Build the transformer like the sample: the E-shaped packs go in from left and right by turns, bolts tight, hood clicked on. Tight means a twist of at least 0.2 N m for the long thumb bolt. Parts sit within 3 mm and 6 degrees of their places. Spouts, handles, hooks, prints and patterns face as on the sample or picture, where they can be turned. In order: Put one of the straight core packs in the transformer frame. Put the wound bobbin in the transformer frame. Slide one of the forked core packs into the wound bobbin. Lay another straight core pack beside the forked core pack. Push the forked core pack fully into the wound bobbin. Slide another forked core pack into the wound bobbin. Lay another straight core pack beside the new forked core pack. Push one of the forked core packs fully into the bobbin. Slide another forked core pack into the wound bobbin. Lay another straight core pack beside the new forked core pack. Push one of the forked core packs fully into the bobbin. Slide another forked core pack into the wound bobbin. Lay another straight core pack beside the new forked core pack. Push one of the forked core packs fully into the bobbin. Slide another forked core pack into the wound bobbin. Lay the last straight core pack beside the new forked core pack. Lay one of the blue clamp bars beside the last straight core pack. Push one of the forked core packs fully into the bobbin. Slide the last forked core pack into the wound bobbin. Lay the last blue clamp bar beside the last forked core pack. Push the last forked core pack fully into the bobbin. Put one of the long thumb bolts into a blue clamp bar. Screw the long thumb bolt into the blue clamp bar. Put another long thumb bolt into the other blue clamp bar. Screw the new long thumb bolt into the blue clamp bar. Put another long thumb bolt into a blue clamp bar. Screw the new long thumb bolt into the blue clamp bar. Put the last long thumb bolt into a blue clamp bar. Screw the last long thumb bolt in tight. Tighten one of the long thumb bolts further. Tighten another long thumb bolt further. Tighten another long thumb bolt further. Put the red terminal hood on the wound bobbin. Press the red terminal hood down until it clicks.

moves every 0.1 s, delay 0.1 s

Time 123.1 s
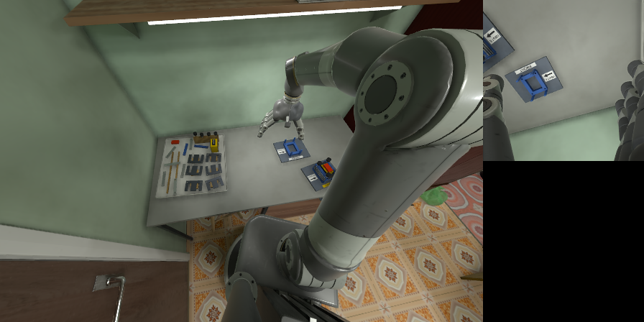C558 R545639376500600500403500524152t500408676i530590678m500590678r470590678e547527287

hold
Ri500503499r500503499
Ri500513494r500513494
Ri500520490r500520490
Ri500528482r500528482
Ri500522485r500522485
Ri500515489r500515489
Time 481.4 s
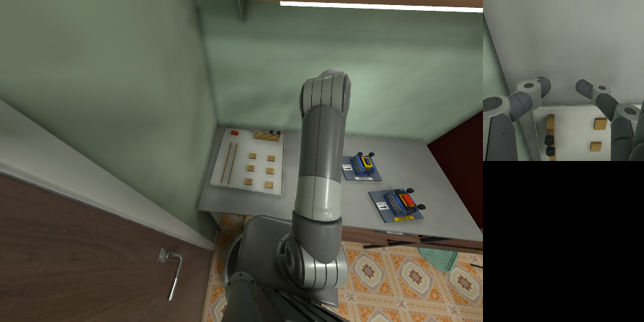C558 R599675407500600498482498402032t500471676i530617664m500527678r470622659e548564335

R439500521499477500500i500505496
R438500521499477500500i500505496
R439499521500477500500i500505496
R444500519500478501500
R450501517500481501500
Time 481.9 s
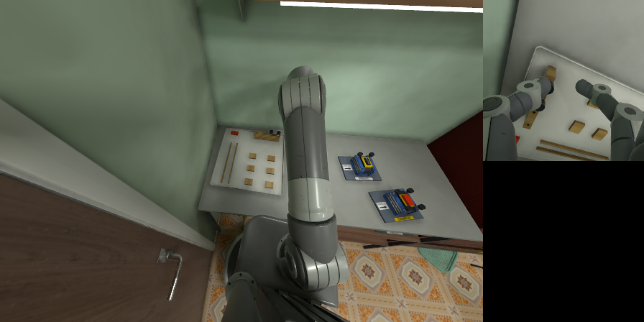C558 R564675419502600497527496404032t500471676i530623659m500527678r470622659e535566335

R465500513500487500500
R478500507500492500500i500502498
R491500503500496501500
hold
hold
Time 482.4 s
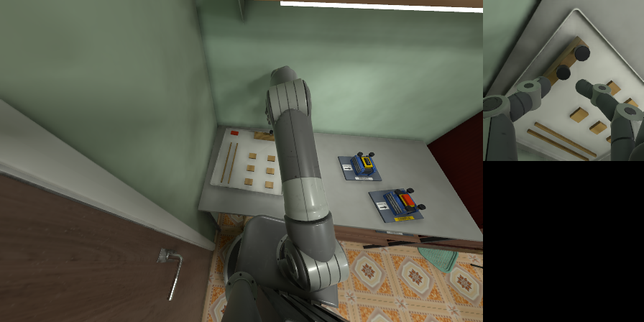C558 R547675425502600496549496413032t500471676i530623659m500527678r470622659e530569337

hold
R500506499i500503497
R500514499
R500522499e502506504
R500525499e502508505
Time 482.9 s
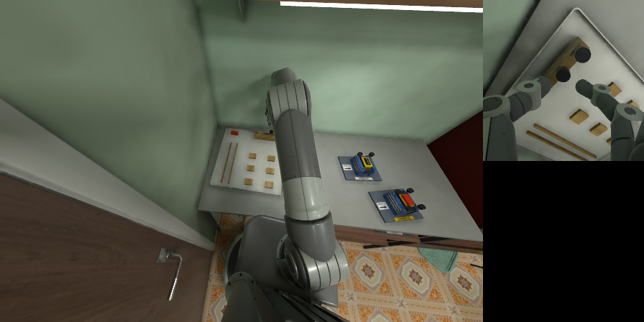C558 R547678425502600496549496413032t500471676i530623659m500527678r470622659e530570338

R500521499e500508504
R500513499e500505502
R500506499
hold
hold
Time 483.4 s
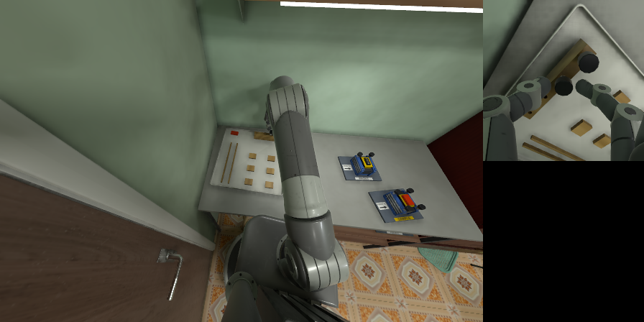C558 R547687424502600496549496413032t500471676i530622659m500527678r470622659e530574340

hold
Rt500504500i500502498m500495500r500503498
hold
Rt500504500m500495500
Rt500504500m500495500
Rt500504500m500495500
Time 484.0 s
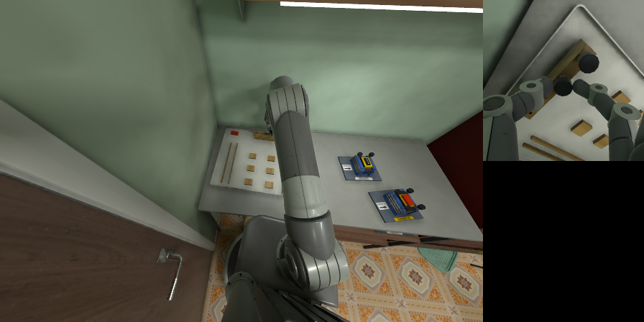C558 R547687424502600496549496413024t500475676i530621660m500522678r470624657e530574340

Rt500499500m500498500
Rt500507498i500502498m500487495r500497502
Rt500516494i500498501m500474488r500493506
Rt500524490i500494504m500466482r500492506
Ri500493506r500492506
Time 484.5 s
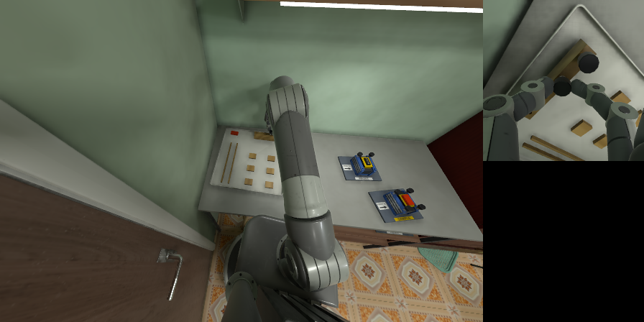C558 R547687424502600496549496413019t500476676i530618663m500518677r470620660e530574340

Rt500523490i500495504m500467483r500492506
Ri500497502r500492505
Ri500497502r500492505
Rr500492505
Ri500498501r500493504
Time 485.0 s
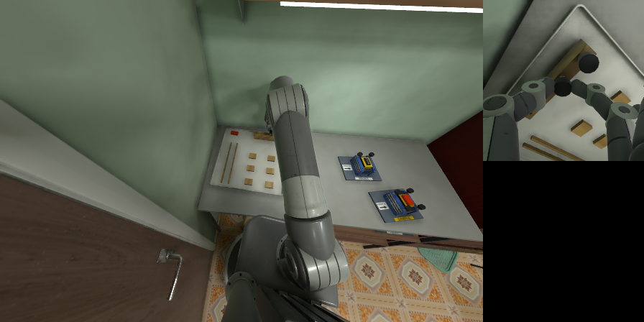C558 R547687424502600496549496413018t500477675i530609669m500518677r470608668e530574340

Ri500497502r500493504
Ri500497502r500493504
Ri500497502r500494503
Ri500499501r500494503
hold
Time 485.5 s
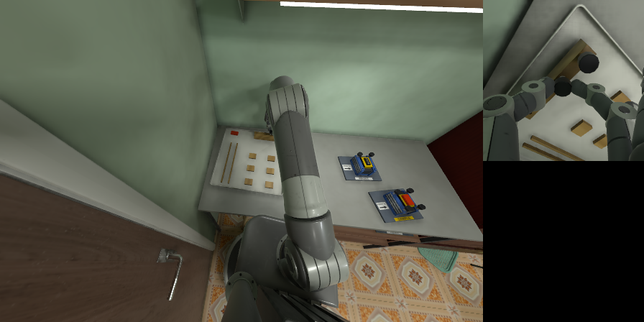C558 R547687424502600496549496413018t500477675i530606672m500518677r470598674e530574340

R500495500
R500487500i500502499r500498501
R500473500
R500457500
R501453500500499500500
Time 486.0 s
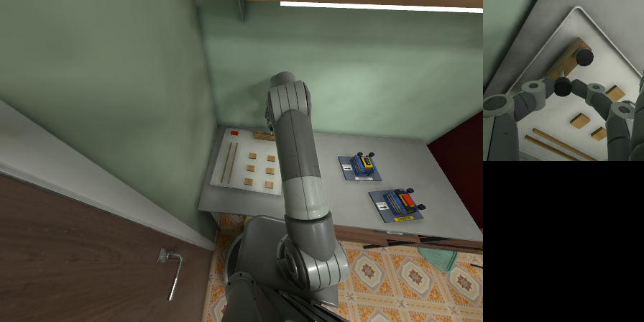C558 R547679424502600496549496413018t500477675i530607671m500518677r470595676e530571338

R503463498500498499500
R508478496500492500500
R517491492499484500500
R530497486499475500500
R541499481500466500500
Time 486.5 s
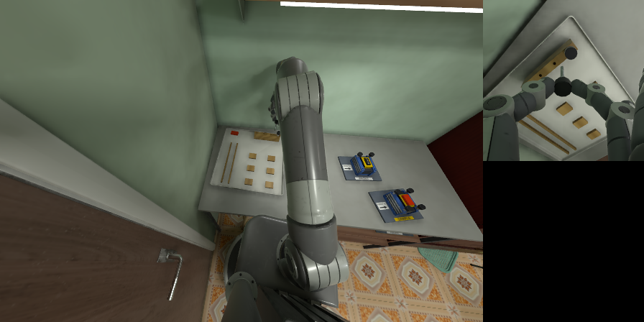C558 R553665421503600497564496423018t500477675i530606671m500518677r470595676e533562333

R546499478500460500500
R548500476499457500500
R549500476499456500500
R549499476500456501500
R549499476500457500500
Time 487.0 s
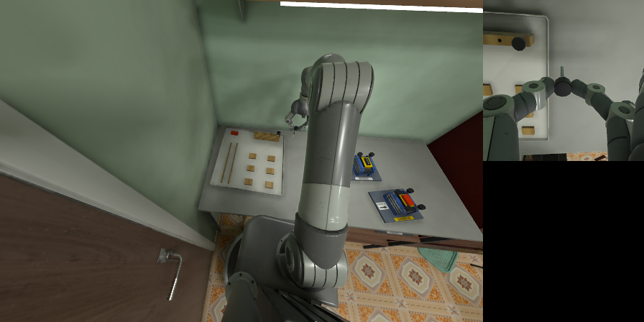C558 R579665409504600500600496493018t500477675i530606671m500518677r470595676e548552325

R548500477500458500500
R547500478499459500500
R547499478499459500500
R545499479500460500500
R545500478500460500500
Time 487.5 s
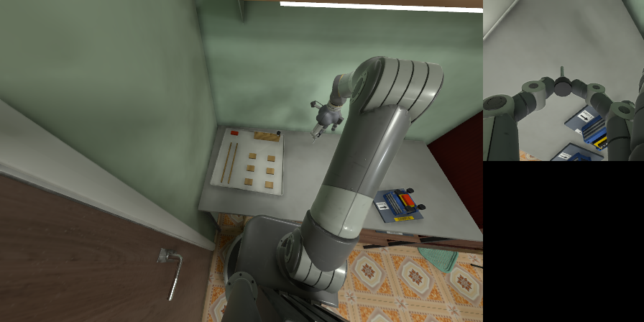C558 R605664396503600503574496567018t500477675i530606671m500518677r470595676e566547317

R545500478500461500500
R546500479500461500500
R545500479500460500500
R545500478500460500500
R545500479500460500500
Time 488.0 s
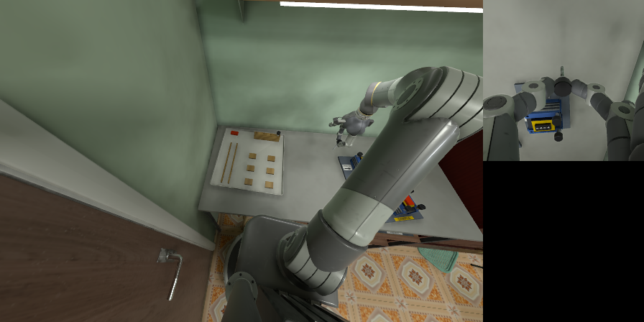C558 R631664384500600504506496600018t500477675i530606671m500518677r470595676e584547308

R545499479500461500500
R544500480500462500500
R543500480500462499500e531514485
R543500480500461499500e535517480
R544500479500461500500e540522476
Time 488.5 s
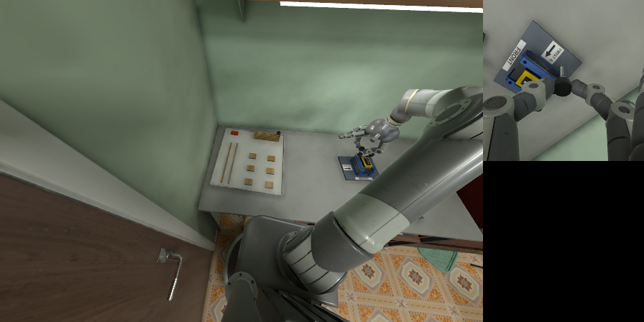C558 R655664372498600503436496576018t500477675i530606671m500518677r470595676e601553299

R545500479500461500500e542528473
R545500479500461500500e538531474
R537501483500467499500e528527482
R526503488500476499500e517519491
R514507494500486500500
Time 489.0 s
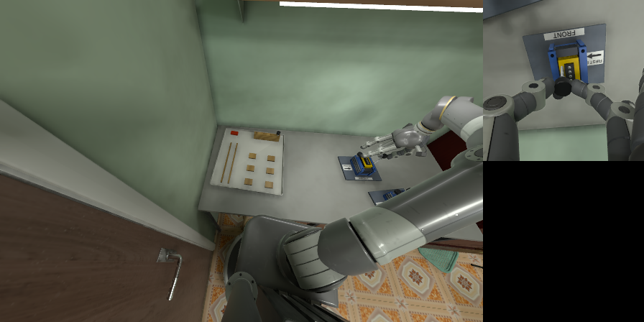C558 R678665362496600501402496518018t500477675i530606671m500518677r470595676e621568286

R506511498500494500500
R502508499
hold
hold
R499500500500500499500
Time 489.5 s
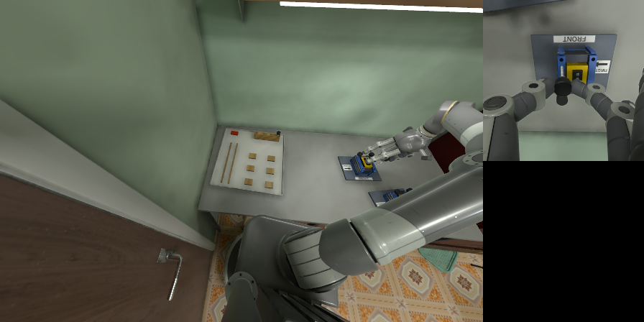C558 R681668360496600501400496508018t500477675i530606671m500518677r470595676e624572286

hold
hold
R499502496500500499500
R499504493500500498500
R499505494
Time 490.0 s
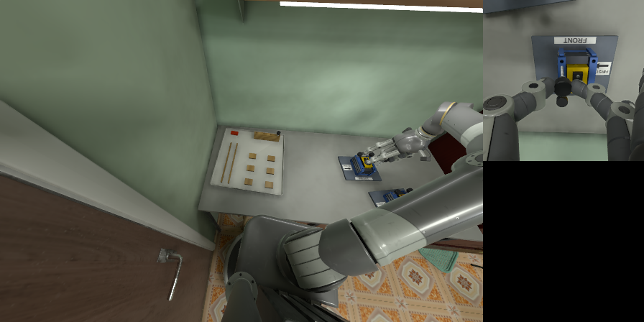C558 R680669359498600500400498508018t500477675i530606671m500518677r470595676e624571285

R499505498
R500504500
hold
hold
hold
R499501500
